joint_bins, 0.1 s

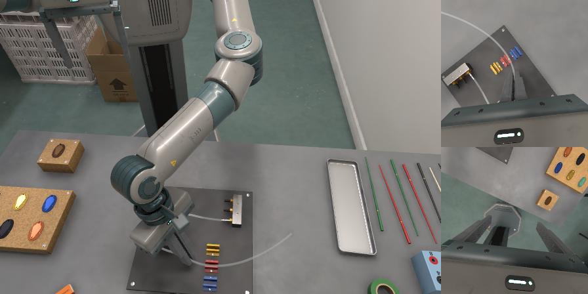R joints 105 34 -70 138 -60 99 -71, 353 -131 284, 0 0 -100, 0 -100 0, 128. L joints 87 -2 -99 49 74 -83 99, 795 7 39, 24 23 -94, 70 -71 1, 4. Torso joints 651. Camera 1033 23 709, -62 15 -77, 22 98 1

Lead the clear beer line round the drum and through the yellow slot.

128 128 128 128 128 128 128 255 127 129 130 129 129 123 140 0 128
